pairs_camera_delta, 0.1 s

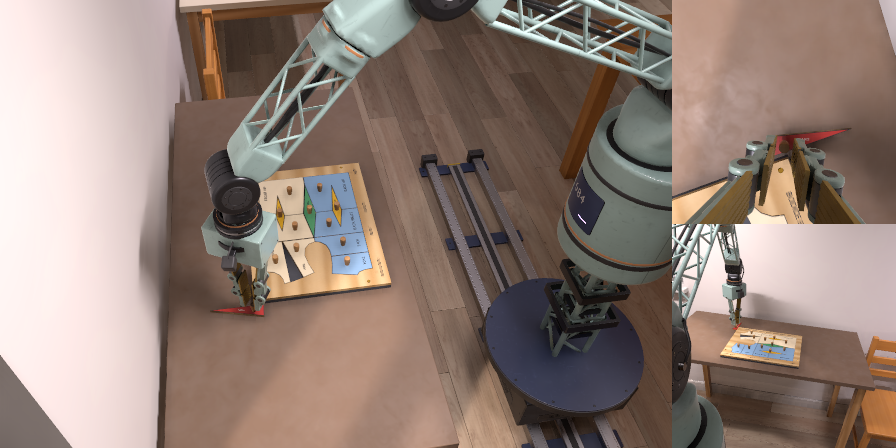R -179 155 1302, 0 67 74, -94 -25 22, 21. Camera 1123, 0 -68 -74

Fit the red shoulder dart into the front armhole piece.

position x=+0 y=+1 z=+1 rotation rx=-0.1 ry=+0.0 rz=+0.1
